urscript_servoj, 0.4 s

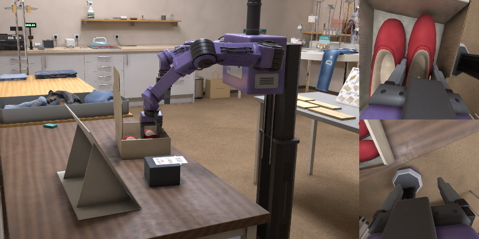R joints 80 71 91 128 -65 -105 91, 400 -251 973, 1 -3 -100, -1 -100 3, 94. L joints 98 9 48 79 -45 -43 -30, 515 -13 851, -1 -31 -95, -100 0 1, 64. Torso joints 815. Base. Camera 810 1801 1379, -22 -95 -24, -97 23 2
servoj([1.4013, 1.2314, 1.5948, 2.2287, -1.1428, -1.8372, 1.5881]) # right
rq_move(1) # right
servoj([1.7033, 0.1650, 0.8298, 1.3848, -0.7831, -0.7544, -0.5150]) # left
rq_move(81) # left
set_torso([0.815])
set_base([0.000, 0.000, 0.0000])

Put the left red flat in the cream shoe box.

servoj([1.4018, 1.2310, 1.5947, 2.2292, -1.1422, -1.8383, 1.5895]) # right
servoj([1.6527, 0.1455, 0.8156, 1.3418, -0.7985, -0.7212, -0.5396]) # left
rq_move(106) # left
set_base([0.000, 0.000, -0.0001])
